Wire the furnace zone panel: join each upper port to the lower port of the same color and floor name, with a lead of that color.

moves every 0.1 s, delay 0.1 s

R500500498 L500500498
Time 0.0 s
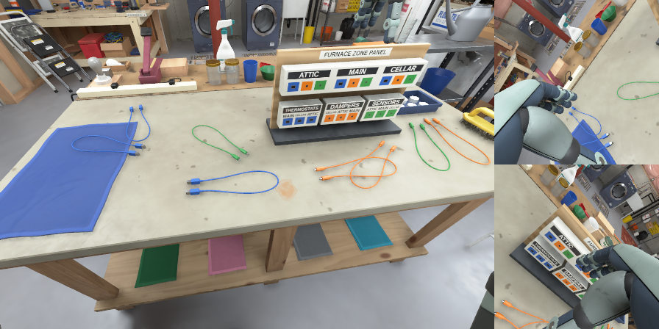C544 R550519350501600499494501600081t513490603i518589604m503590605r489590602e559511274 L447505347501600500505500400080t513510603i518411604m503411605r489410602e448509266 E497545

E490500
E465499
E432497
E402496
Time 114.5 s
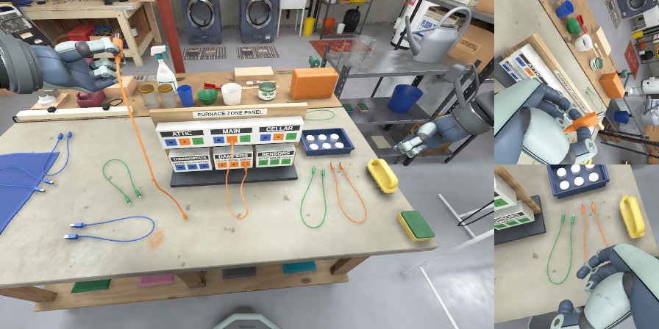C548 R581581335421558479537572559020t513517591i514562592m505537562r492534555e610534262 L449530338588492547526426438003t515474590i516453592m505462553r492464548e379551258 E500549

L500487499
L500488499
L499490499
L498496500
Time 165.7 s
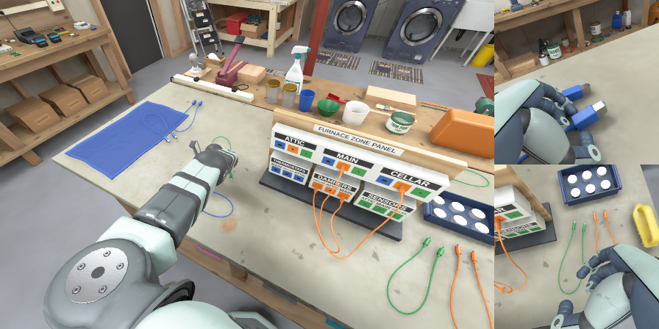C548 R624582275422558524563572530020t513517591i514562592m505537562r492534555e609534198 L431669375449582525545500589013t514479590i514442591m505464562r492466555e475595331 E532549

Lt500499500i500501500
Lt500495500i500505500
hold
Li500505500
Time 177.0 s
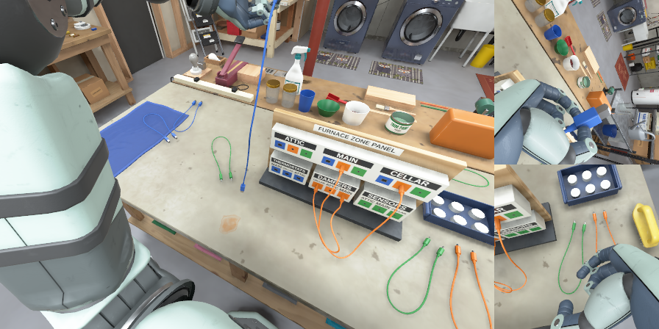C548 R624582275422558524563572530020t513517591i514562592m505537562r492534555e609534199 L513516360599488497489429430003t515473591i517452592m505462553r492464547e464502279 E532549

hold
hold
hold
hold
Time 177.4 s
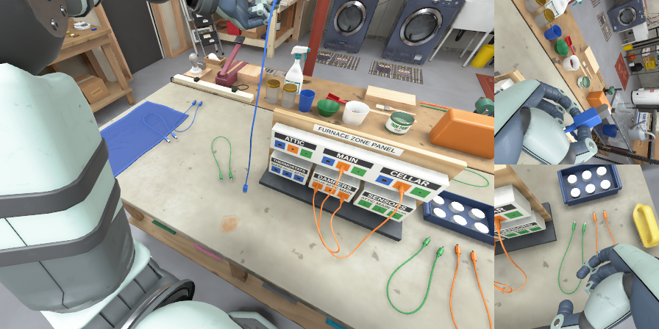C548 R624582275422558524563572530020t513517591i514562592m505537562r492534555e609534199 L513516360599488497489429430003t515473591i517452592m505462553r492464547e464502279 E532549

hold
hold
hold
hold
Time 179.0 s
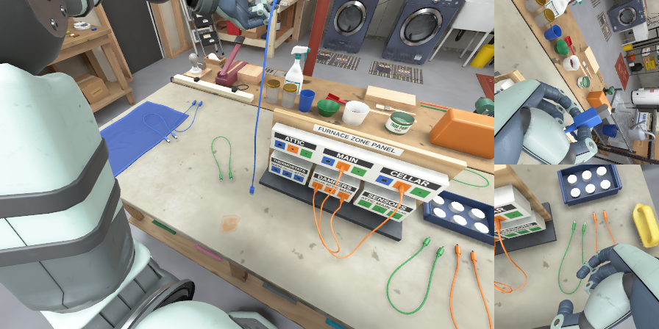C548 R624582275422558524563572530020t513517591i514562592m505537562r492534555e609534199 L513516360599488497489429430003t515473591i517452592m505462553r492464547e464502279 E532549

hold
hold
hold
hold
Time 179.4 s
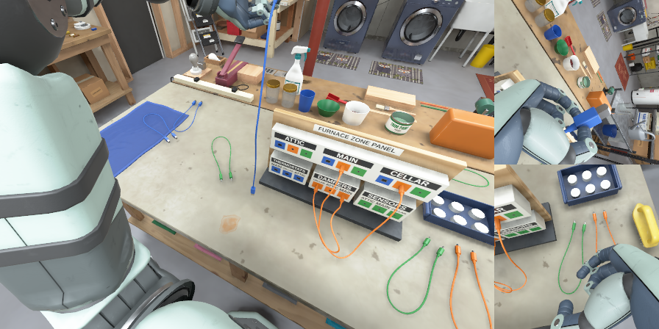C548 R624582275422558524563572530020t513517591i514562592m505537562r492534555e609534199 L513516360599488497489429430003t515473591i517452592m505462553r492464547e464502279 E532549

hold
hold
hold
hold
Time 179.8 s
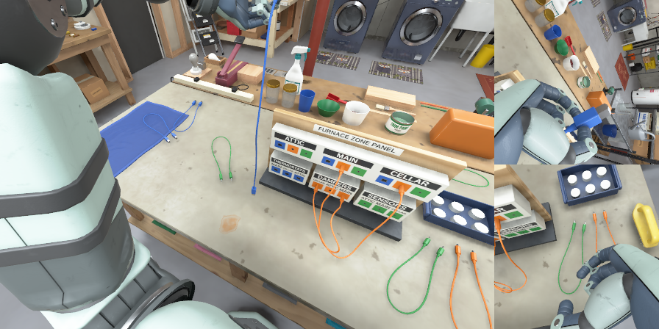C548 R624582275422558524563572530020t513517591i514562592m505537562r492534555e609534199 L513516360599488497489429430003t515473591i517452592m505462553r492464547e464502279 E532549

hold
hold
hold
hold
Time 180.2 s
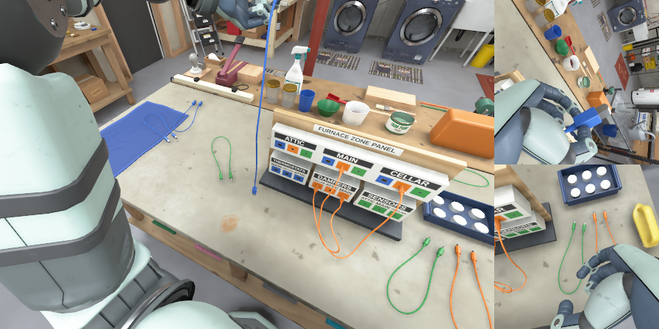C548 R624582275422558524563572530020t513517591i514562592m505537562r492534555e609534199 L513516360599488497489429430003t515473591i517452592m505462553r492464547e464502279 E532549

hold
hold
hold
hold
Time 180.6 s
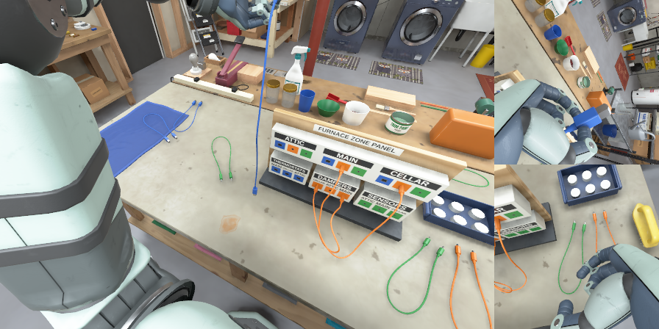C548 R624582275422558524563572530020t513517591i514562592m505537562r492534555e609534199 L513516360599488497489429430003t515473591i517452592m505462553r492464547e464502279 E532549

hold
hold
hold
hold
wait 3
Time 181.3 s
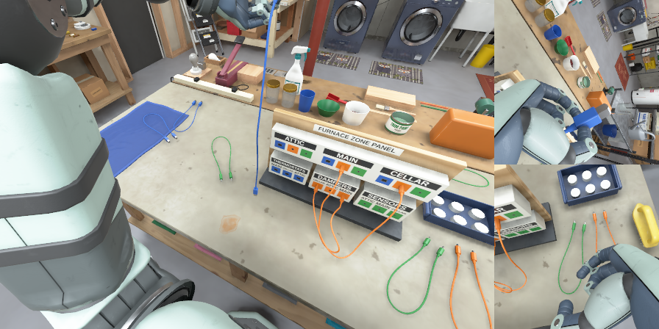C548 R624582275422558524563572530020t513517591i514562592m505537562r492534555e609534199 L513516360599488497489429430003t515473591i517452592m505462553r492464547e464502279 E532549

B498499500
B489494500
B476487500
B466482500
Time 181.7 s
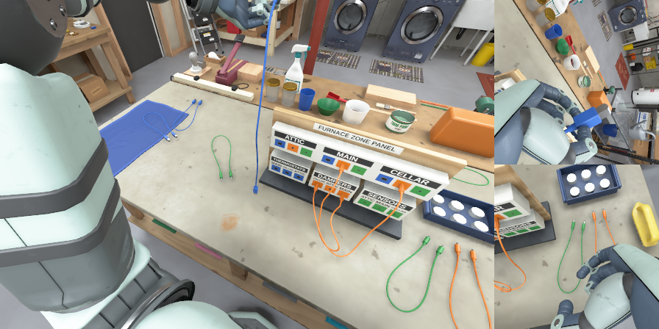C549 R624582275422558524563572529020t513517591i514562592m505537562r492534555e609534198 L513517359599488497489428431003t515473591i517452592m505462553r492464547e464501278 E532549

B464481500
Lt503492496 B471485500
B485492500
hold
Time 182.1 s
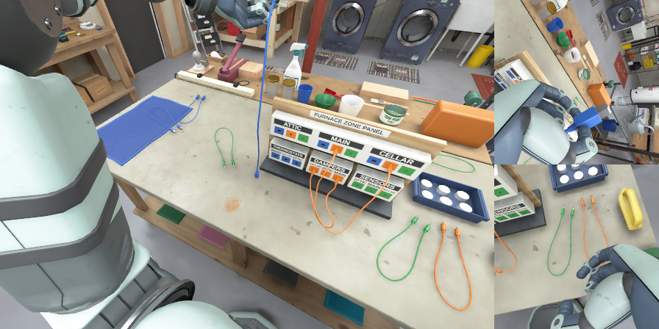C548 R624581276422558525563572531020t513517591i514562592m505537562r492534555e610535204 L513515360599488497489430429003t516473591i517452592m505462553r492464547e464502284 E532549

hold
hold
L498498497500501500500
hold
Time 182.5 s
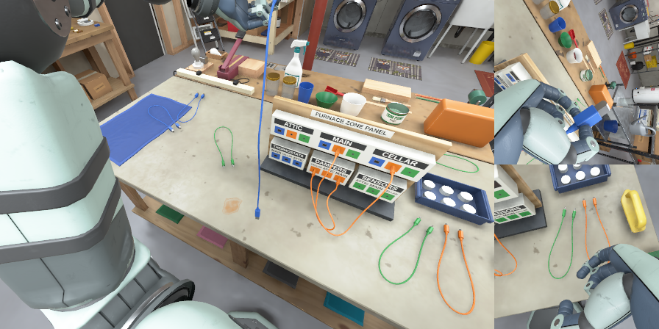C549 R624582275422558523563572529020t513517591i514562592m505537562r492534555e609534197 L513518360599488497489428431003t517473591i517452592m505462553r492464547e464502277 E532549

hold
hold
hold
Lt500492497
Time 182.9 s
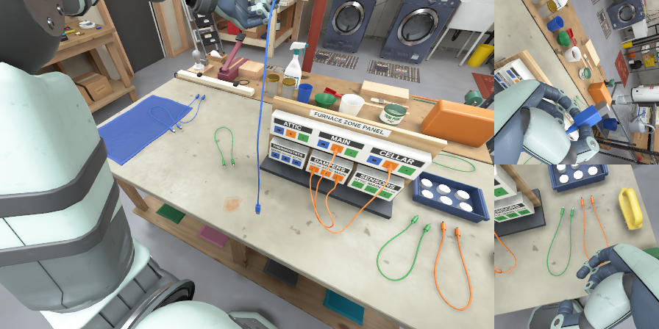C548 R624582276422558524563572530020t513517591i514562592m505537562r492534555e609534201 L513516360599488496489429430003t517473591i517452592m505462553r492464547e464502281 E532549

L498501503
hold
hold
hold
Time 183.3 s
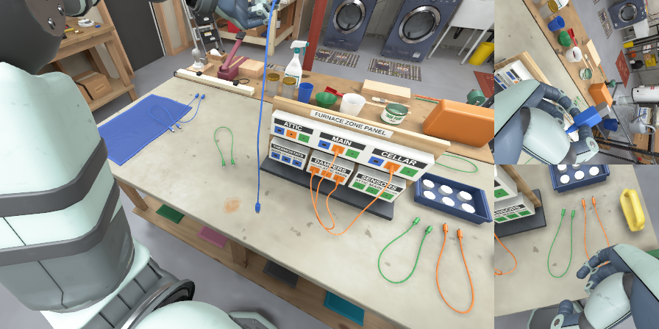C548 R624582275422558524563572530020t513517591i514562592m505537562r492534555e609534198 L513516359599488496489429431003t516473591i517452592m505462553r492464547e464502279 E532549

hold
hold
hold
hold
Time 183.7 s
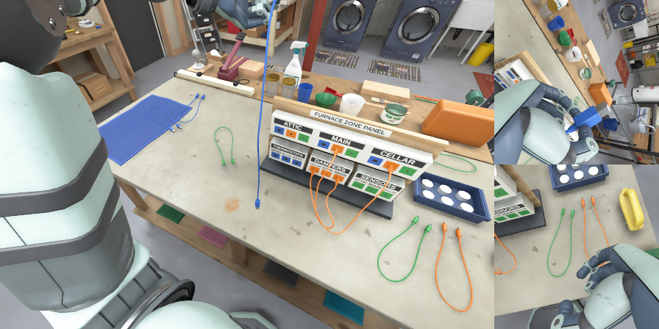C548 R624582276422558524563572530020t513517591i514562592m505537562r492534555e609534199 L513516360599488496489429431003t516473591i517452592m505462553r492464547e464502280 E532549

hold
hold
hold
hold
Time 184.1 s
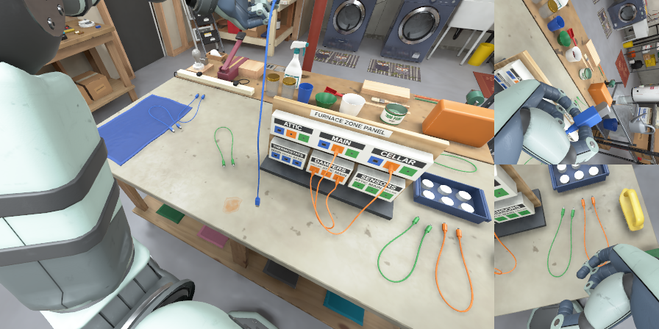C548 R624582275422558524563572530020t513517591i514562592m505537562r492534555e609534199 L513516359599488496489429431003t516473591i517452592m505462553r492464547e464502279 E532549

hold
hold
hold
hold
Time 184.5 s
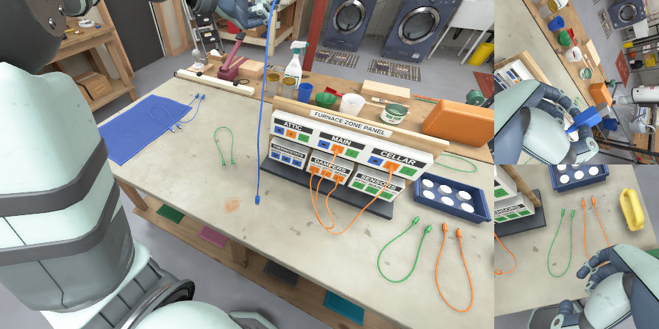C548 R624582275422558524563572530020t513517591i514562592m505537562r492534555e609534199 L513516359599488496489429431003t516473591i517452592m505462553r492464547e464502279 E532549

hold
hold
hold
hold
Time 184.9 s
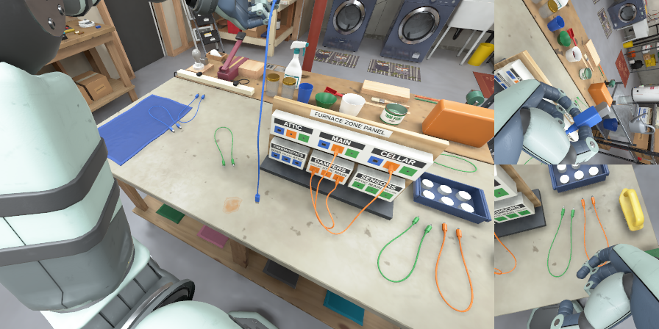C548 R624582275422558524563572530020t513517591i514562592m505537562r492534555e609534199 L513516359599488496489429431003t516473591i517452592m505462553r492464547e464502279 E532549

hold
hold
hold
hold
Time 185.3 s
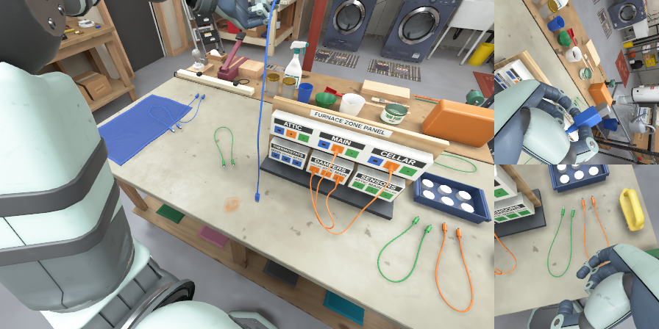C548 R624582275422558524563572530020t513517591i514562592m505537562r492534555e609534199 L513516359599488496489429431003t516473591i517452592m505462553r492464547e464502279 E532549

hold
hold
L499504501
L500511503501501501500e498501505
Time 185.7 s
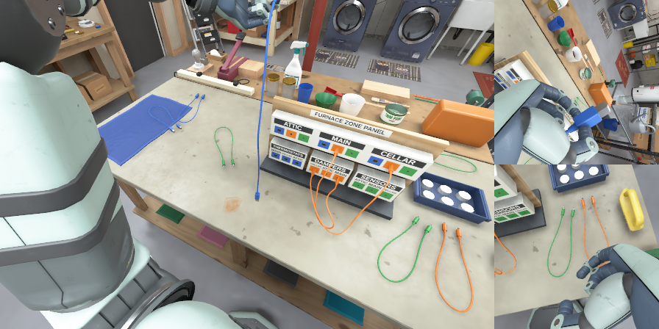C548 R624582275422558524563572530020t513517591i514562592m505537562r492534555e609534199 L513516360599488496489429431003t516473591i517452592m505462553r492464547e464502279 E532549

L501520505502501501500e496502508
L502527508502501501500
R498499499 L504533513502502502500
L505534519503502502500
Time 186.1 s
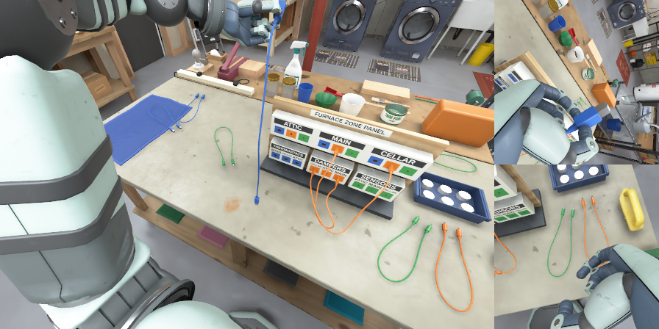C548 R624582275422558524563572530020t513517591i514562592m505537562r492534555e609534199 L515526363599490494489430429004t516473591i517452592m505462553r492464547e463502283 E532549

L506532525
L506528529501501501500
L506525533t500491496i501509494
L507522536
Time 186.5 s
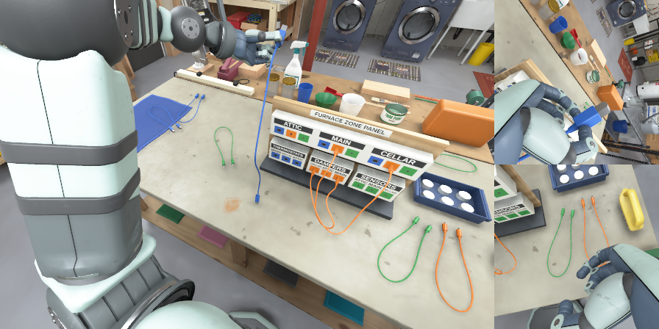C548 R624582275422558524563572530020t513517591i514562592m505537562r492534555e609534199 L518540374599492491488432428003t516473591i517452592m505462553r492464547e465508296 E532549

L508518538
L509516539
L509513539i499509494
L509511539t501489495i499511493
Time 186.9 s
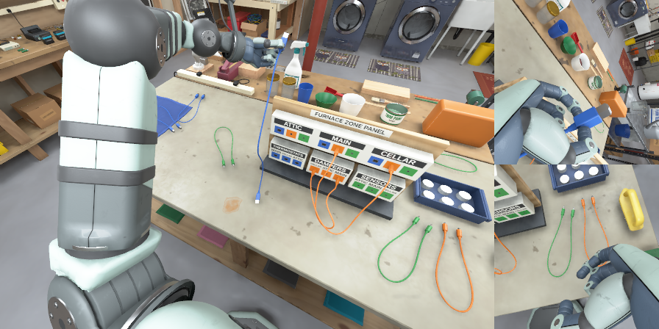C548 R624582275422558524563572530020t513517591i514562592m505537562r492534555e609534199 L522548392599492491488432428003t515473591i518453592m505462553r492464547e464518312 E532549

L509512535499500500500t502487494i501512492
L508515527497500500500t502485493i502514491
L507519511494499501500t502484492i502515490
L506525495491499502500t502482490i504516489
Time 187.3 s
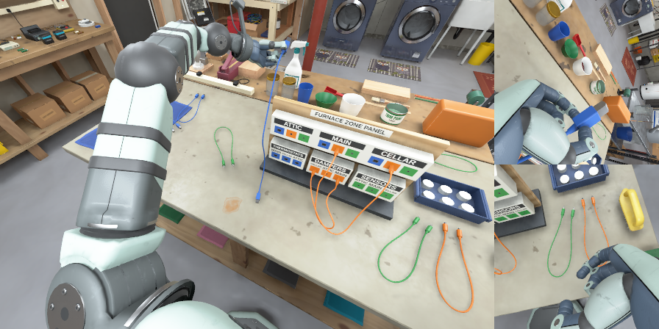C548 R624582275422558524563572530020t513517591i514562592m505537562r492534555e609534198 L526555406599493492489429430003t516473591i515453592m505462553r492464547e462535325 E532549

L506531478488500503500t501482490e514495496
L505536468486500503500e518489491
L504540467486500503500t500484491i503515490
L503544469486500503500t501482490i504516489
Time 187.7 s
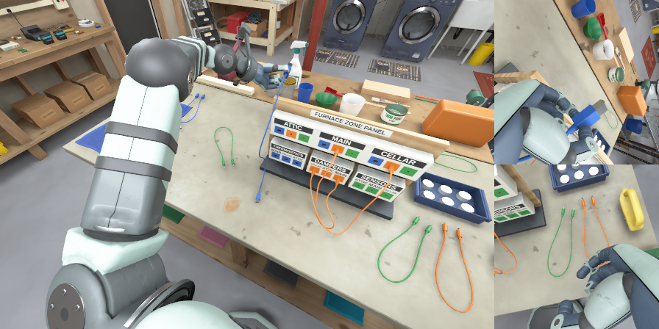C548 R623582275422558524563572530020t513517591i514562592m505537562r492534555e609534198 L529570397600495493492417445003t516473591i515453592m505462553r492464547e467533324 E532549

L502546472487500503500
L502547473488500503500
L502547474488500503500t500484491i503515490
L502547474489500503500t500489495i502511494r500499500e515515505
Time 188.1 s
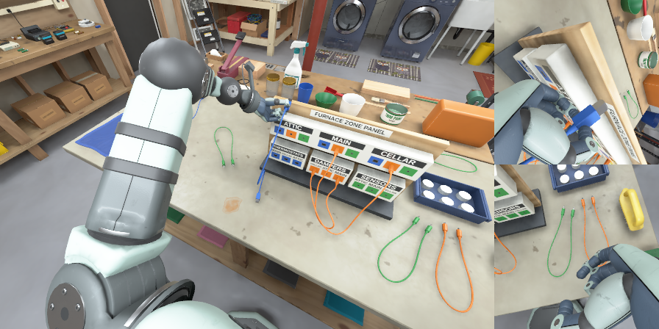C548 R624582275422558524563572530020t513517591i514562592m505537562r492534555e609534198 L531591385600498494496407463003t516473591i515452592m505462553r492464547e472533322 E532549

L502547474489500503500t500492496i502508495
L503548475490501503500t500492496
L502549478490501502500
L501549480491500502500
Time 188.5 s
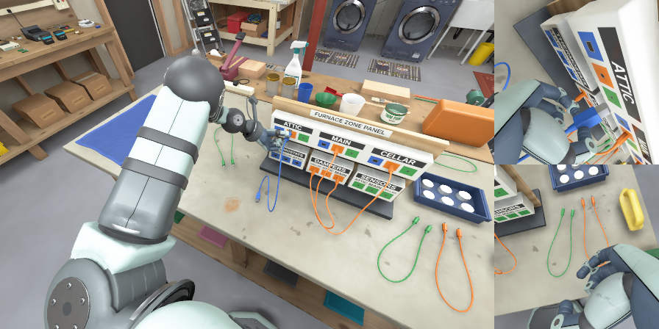C548 R624582275422558524563572530020t513517591i514562592m505537562r492534555e609534199 L533612374600501494499402478003t515473591i517452592m505462553r492463547e478539325 E532549

L501549480491500502500
L502549480491500502500e509533509
L502547484492500502500e509536508
L505542489493500502500
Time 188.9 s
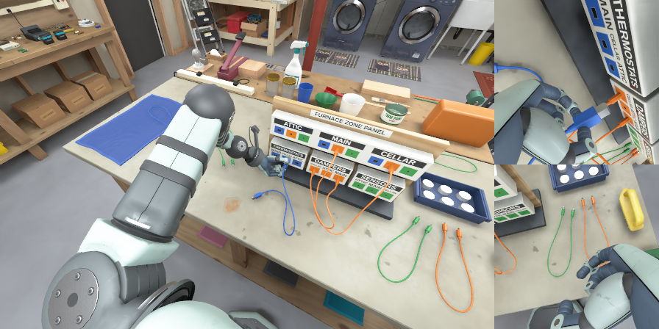C548 R624582275422558524563572530020t513517591i514562592m505537562r492534555e609534198 L534635366600503494502400492003t515473591i517452592m505462553r492463547e481552329 E532549

L507533499495500501500
L509523508496500501500
L510512515
L510504518
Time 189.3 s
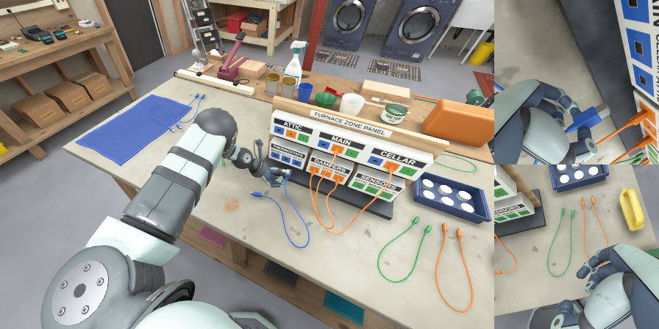C548 R624582275422558524563572530020t513517591i514562592m505537562r492534555e609534198 L538648367600504493504400500003t515473591i517452592m505462553r492463547e481566332 E532549

L506501514
L503499508
L501499503
hold
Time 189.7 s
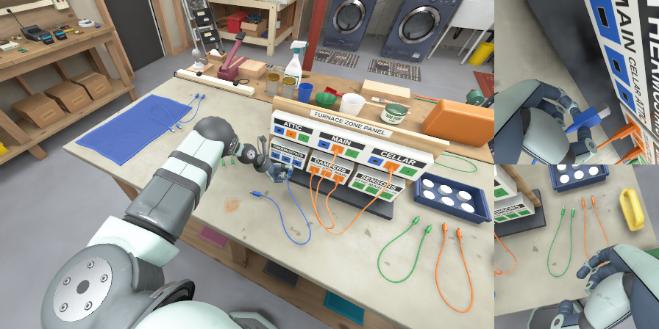C548 R623582275422558524563572530020t513517591i514562592m505537562r492534555e609534198 L541649373600504493504400500003t515473591i517452592m505462553r492463547e480572332 E532549

hold
hold
hold
hold
L500498498
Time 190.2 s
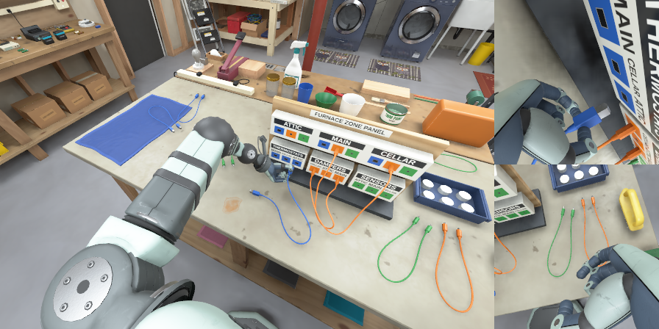C548 R623582275422558524563572530020t513517591i514562592m505537562r492534555e609534198 L541649373600504494504400499003t515473591i517452592m505462553r492463547e480572333 E532549

L501498498
hold
hold
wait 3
L500500500498501500500
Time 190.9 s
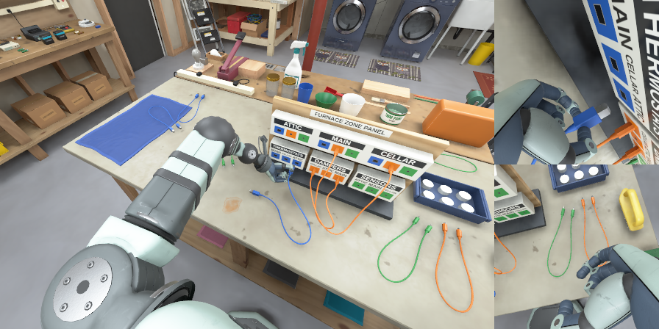C548 R623582275422558524563572530020t513517591i514562592m505537562r492534555e609534198 L541649373600504494504400499003t515473591i517452592m505462553r492463547e480571332 E532549

L502502501497502500500
L502502502496502500500
L502502502496501500500
L502501502
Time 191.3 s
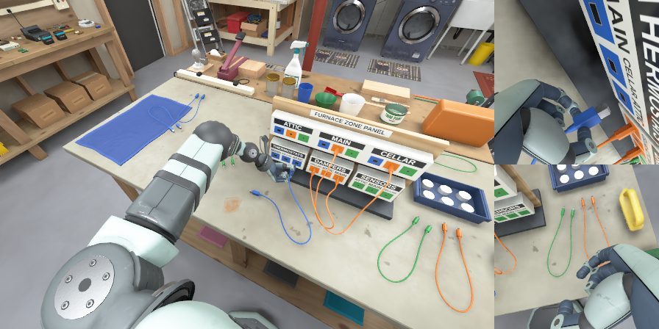C548 R623582275422558524563572530020t513517591i514562592m505537562r492534555e609534198 L542649374600504491505400503003t515473591i517452592m505462553r492463547e479575333 E532549

L503500501498500500500
L502500501499499501500
L502500502500497500500
L502499503500496500500t502491496i500508495
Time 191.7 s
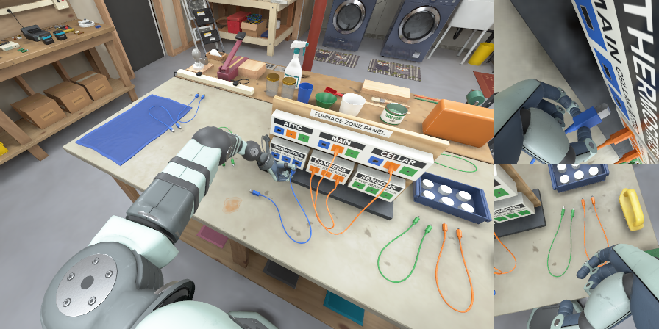C548 R623582275422558524563572530020t513517591i514562592m505537562r492534555e609534198 L544650375600505491505400506003t515473591i517452592m505462553r492463547e478578333 E532549

L502499502500496500500
L502498502500497500500
L501499501500498500500
L500499501500498500500
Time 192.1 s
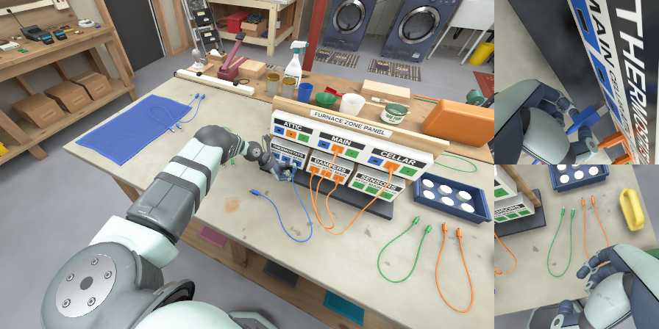C548 R623582275422558524563572530020t513517591i514562592m505537562r492534555e609534198 L545650377600505497505400507004t516473591i515452592m505462553r492463547e479577333 E532549

L500499501500497500500
L501499500
L501499501501498500500
L500499503t501488494i502510494
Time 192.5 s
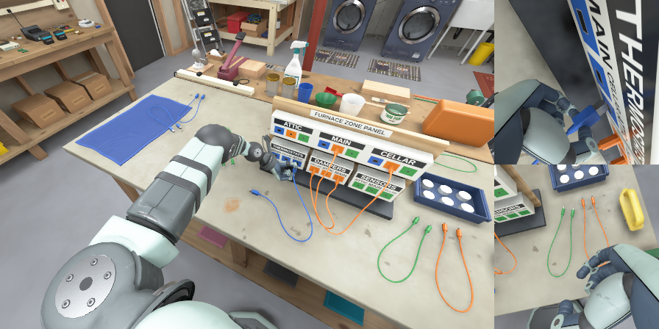C548 R624582275422558524563572530020t513517591i514562592m505537562r492534555e609534198 L546650377600505500505400507004t516473591i515452592m505462553r492463547e480577333 E532549

L499499500500500500500t501487493i503512493
hold
hold
hold
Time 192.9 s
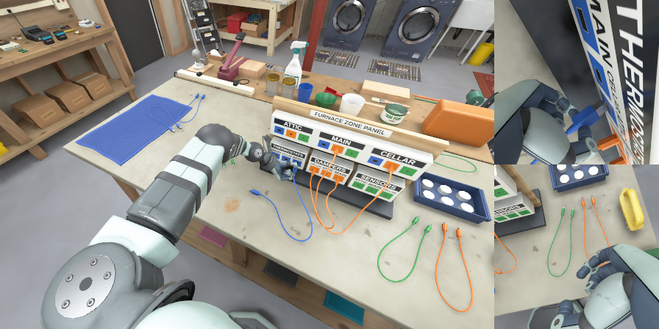C548 R624582275422558524563572530020t513517591i514562592m505537562r492534555e609534199 L546650377600505501505400507003t516473591i515452592m505462553r492463547e480576333 E532549

hold
hold
Lt501486493
Lt500488494i502511494
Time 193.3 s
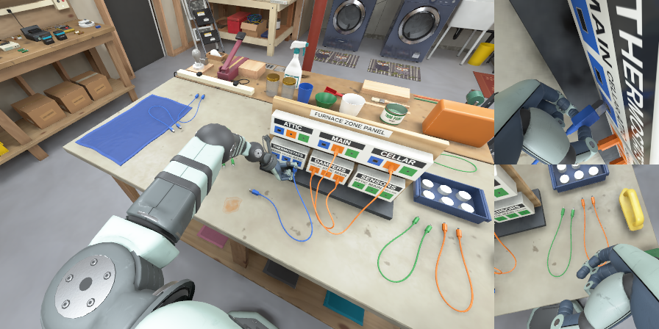C548 R624582275422558524563572530020t513517591i514562592m505537562r492534555e609534199 L546650377600505501505400507003t516473591i515452592m505462553r492463547e480576333 E532549

Lt501486492i503513492
L499499498501499499500t501484491i503515491
L497499495i501515490
L496500495504503500500t502488494i502511493
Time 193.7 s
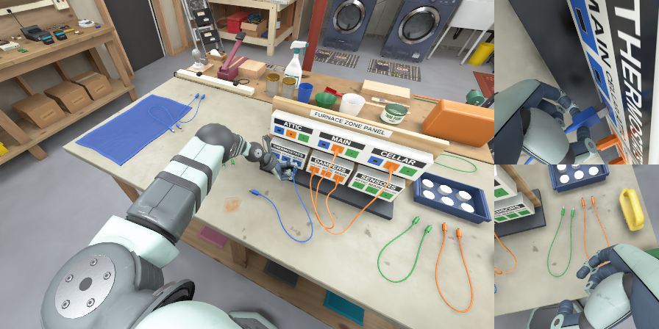C548 R624582275422558524563572530020t513517591i514562592m505537562r492534555e609534198 L546650377600504502504400506003t514473591i516452592m505462553r492463547e480576332 E532549

L497499498509507500500t501492496i502509495
L497499500511508499500
L497499501512508499500
L497499501509506500500
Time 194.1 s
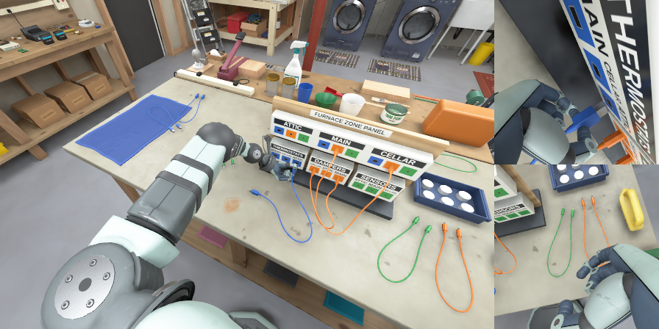C548 R623582275422558524563572530020t513517591i514562592m505537562r492534555e609534198 L545650376600504494504400495003t515473591i516452592m505462553r492463547e481575332 E532549

hold
hold
hold
L499499498497498500500
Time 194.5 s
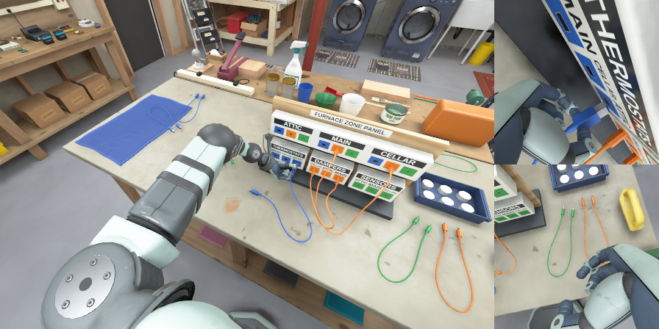C548 R623582275422558524563572530020t513517591i514562592m505537562r492534555e609534198 L545650377599505489504401487003t515473591i516452592m505462553r492463547e481576332 E532549

L499499498492496501500
L499498498491496502500
L499498499492497502500
L500499500495497501500
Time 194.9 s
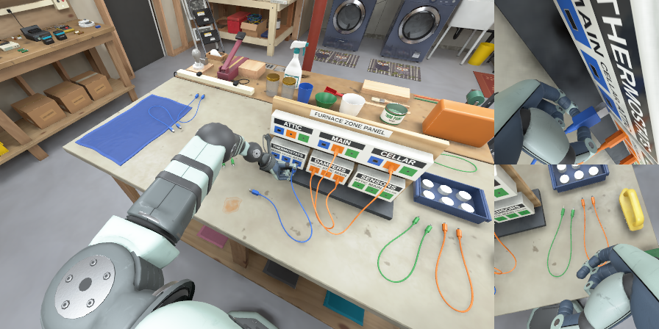C548 R623582275422558524563572530020t513517591i514562592m505537562r492534555e609534198 L545650376600506493506400496003t515473591i516452592m505462553r492463547e480575332 E532549

L500500501498497500500
L500499501500498500500
L500499500500498500500
L500499500500498500500
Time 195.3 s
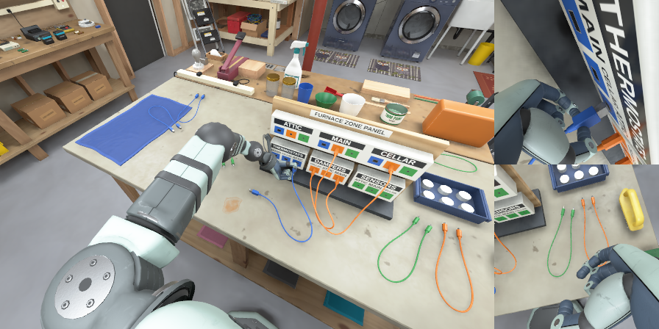C548 R623582275422558524563572530020t513517591i514562592m505537562r492534555e609534198 L545650377600507497507400501003t515473591i516452592m505462553r492463547e480575332 E532549

L501499500501498500500
L500499501501498500500
L499499502500498500500
L499499504500497499500
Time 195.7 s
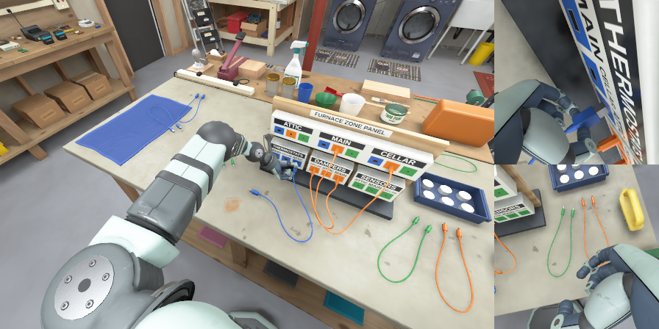C548 R623582275422558524563572530020t513517591i514562592m505537562r492534555e609534198 L546650378600507500507400501003t515473591i516452592m505462553r492463547e481574332 E532549

L499499504t501491496
L498499498500501500500t502489495i501511494
Li501511493
hold
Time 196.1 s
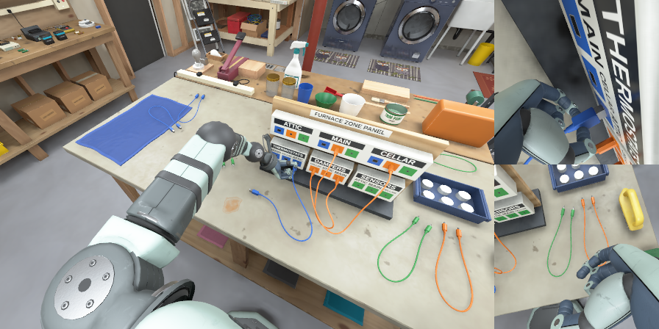C548 R624582275422558524563572530020t513517591i514562592m505537562r492534555e609534199 L546650379600506502506400501003t514473591i516452592m505462553r492463547e481574333 E532549

hold
hold
hold
Lt503488494i495513491
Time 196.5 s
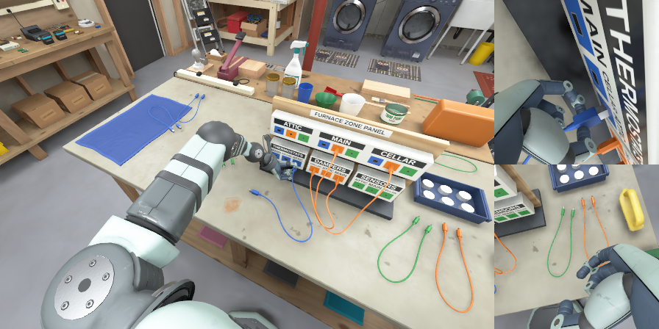C548 R623582275422558524563572530020t513517591i514562592m505537562r492534555e609534198 L546650378600507501507400502003t515473591i523452593m505462553r492463547e481574332 E532549

Lt503486493i495515490
Lt504484491i498517487
L499499498496498501500i502516489
L501499498491497502500t504486493i502513492
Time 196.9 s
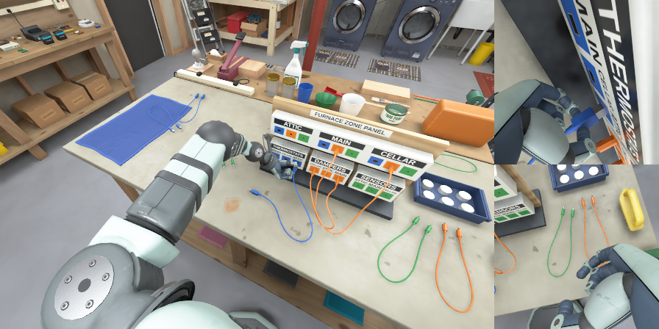C548 R623582275422558524563572530020t513517591i514562592m505537562r492534555e609534198 L546650378600506501506400501003t514473591i516452592m505462553r492463547e481574332 E532549

L501500499492498501500t504484492i503514491
hold
L497501500
L496500500t504483490i504515490
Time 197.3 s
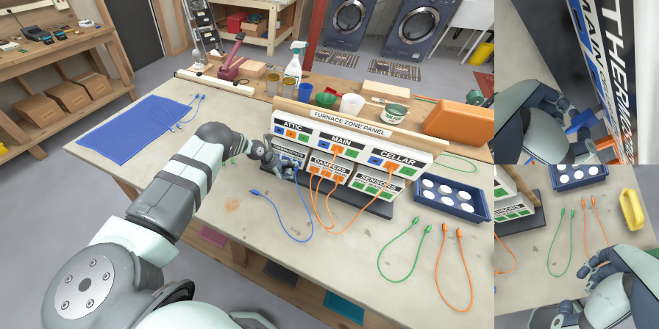C548 R624582275422558524563572530020t513517591i514562592m505537562r492534555e609534199 L547650378600508503507401510003t514473591i515452592m505462553r492463547e480575333 E532549

L496499500t504482489i504516489
L497497501
L498497500t504482490
L499497499
